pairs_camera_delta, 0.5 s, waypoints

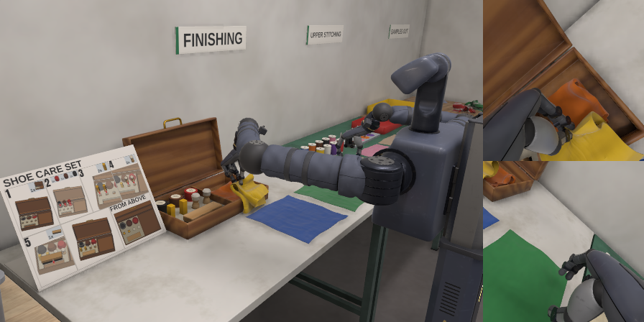R 432 -20 1738, -4 94 33, -82 -22 53, 51, tips 15 14 124, 23 80 125, 6 80 125, -10 40 66, -22 39 60. L -10 76 1597, 19 97 15, 75 -4 -66, 0, tips 14 -38 124, 24 -47 125, 6 -49 126, -10 -43 56, -22 -42 51. Base. Camera 680, 3 -94 -33

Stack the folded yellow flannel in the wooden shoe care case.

R: position x=+0 y=+0 z=+0 grip=+1 thumb thumb_x=+0 thumb_y=+0 thumb_z=+0 index index_x=+0 index_y=+0 index_z=+0 middle middle_x=+0 middle_y=+0 middle_z=+0 little little_x=+0 little_y=+0 little_z=+0 | L: position x=-37 y=+5 z=+34 rotation rx=+2.6 ry=-1.1 rz=+3.4 thumb thumb_x=+6 thumb_y=-36 thumb_z=-19 index index_x=-6 index_y=+17 index_z=-8 middle middle_x=-3 middle_y=+20 middle_z=-13 ring ring_x=+0 ring_y=+0 ring_z=+0 little little_x=+0 little_y=+0 little_z=+0 | base forward=+0 left=+0 turn_left=+0.0
